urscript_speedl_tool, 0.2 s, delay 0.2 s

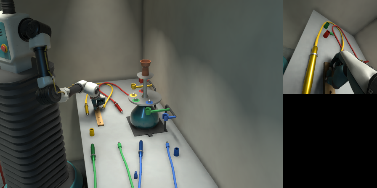R -285 915 1625, 0 100 0, 17 0 99, 4, tips 17 32 106, 18 60 107, 7 43 74, -10 40 66, -22 39 60. Base. Camera 922, 0 44 90, 100 -1 0

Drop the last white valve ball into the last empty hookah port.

speedl(in_tool([0.000, 0.000, 0.000, 0.00, 0.00, 0.00]), a=5)
rq_move(255)
set_thumb([0.000, 0.006, 0.000])
set_index([0.001, -0.009, 0.000])
set_middle([0.000, 0.000, 0.000])
set_ring([0.000, 0.000, 0.000])
set_little([0.000, 0.000, 0.000])
set_base([0.000, 0.000, 0.00])
